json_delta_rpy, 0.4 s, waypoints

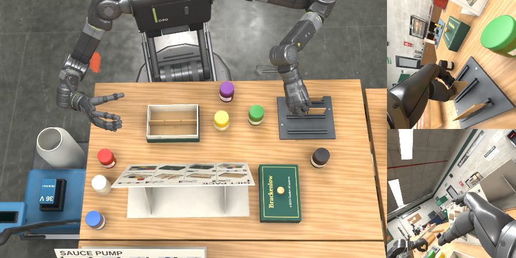R 481 -222 250, 10 99 4, 91 -10 41, 96, tips 15 -12 123, 21 106 124, 4 106 125, -13 107 122, -28 104 102. L 520 387 80, 14 46 -88, -98 19 -5, 0, tips 15 -40 124, 23 -53 125, 7 -54 125, -10 -40 63, -21 -39 57. Base. Camera 1119 -21 1530, -38 1 -93, 16 99 -5

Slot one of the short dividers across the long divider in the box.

{"right": {"position": {"x": -0.1, "y": -0.6, "z": -0.9}, "rotation": {"roll": 0.0, "pitch": -0.1, "yaw": 0.0}}, "left": {"position": {"x": 2.0, "y": -51.0, "z": 70.0}, "rotation": {"roll": -0.5, "pitch": -0.5, "yaw": -7.5}, "thumb": {"thumb_x": 1.1, "thumb_y": -13.4, "thumb_z": -5.2}, "index": {"index_x": -1.7, "index_y": 6.9, "index_z": -2.5}, "middle": {"middle_x": -0.5, "middle_y": 6.0, "middle_z": -2.5}, "ring": {"ring_x": 0.1, "ring_y": 0.0, "ring_z": -4.7}, "little": {"little_x": 1.0, "little_y": -1.0, "little_z": -3.0}}, "base": {"forward": 0.6, "left": -0.2, "turn_left": 0.0}}
